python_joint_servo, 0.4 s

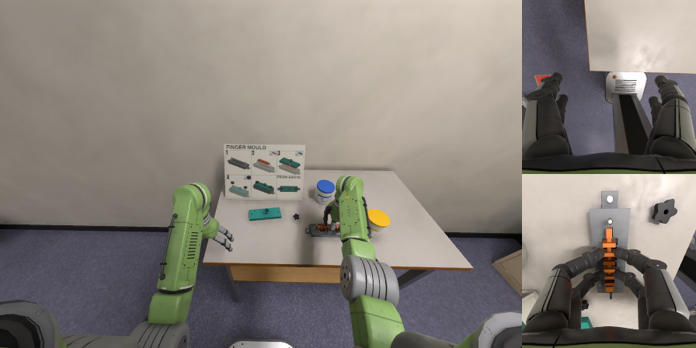R joints 13 2 71 24 139 119 -54, 553 -308 48, 0 0 -100, -100 -1 0, 12, tips 19 -13 146, 18 15 146, -18 13 146, -18 -13 146. L joints -1 -41 95 63 111 159 -158, 418 191 137, 0 0 -100, 0 -100 0, 126, tips 18 74 147, 18 -74 147, -18 -74 147, -18 74 147. Torso joints 746. Base. Camera 117 1 750, 74 1 -67, 2 -100 0
right.servo_j([0.230, 0.032, 1.246, 0.412, 2.432, 2.085, -0.949])
right.gripper.move(0.012)
right.move_thumb(0.019, -0.013, 0.146)
right.move_index(0.018, 0.015, 0.146)
right.move_middle(-0.018, 0.013, 0.146)
right.move_ring(-0.018, -0.013, 0.146)
left.servo_j([-0.018, -0.714, 1.650, 1.101, 1.929, 2.772, -2.766])
left.gripper.move(0.126)
left.move_thumb(0.018, 0.074, 0.147)
left.move_index(0.018, -0.074, 0.147)
left.move_middle(-0.018, -0.074, 0.147)
left.move_ring(-0.018, 0.074, 0.147)
torso.move(0.746)
base.move(0.000, 0.000, 0.000)

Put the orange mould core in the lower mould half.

right.servo_j([0.231, 0.036, 1.222, 0.420, 2.443, 2.066, -0.922])
right.gripper.move(0.000)
right.move_thumb(0.019, 0.001, 0.140)
right.move_index(0.018, -0.006, 0.138)
right.move_middle(-0.018, -0.005, 0.138)
right.move_ring(-0.018, 0.005, 0.138)
